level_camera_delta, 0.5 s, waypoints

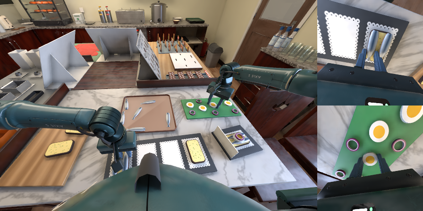R 312 446 456, 0 100 0, -76 1 65, 41. L -128 435 170, 1 100 0, -99 1 -12, 23. Base. Camera 468, 0 71 71, 100 0 0

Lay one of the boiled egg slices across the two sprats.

R488462492500500500496 L488469501501507500500 B500500500
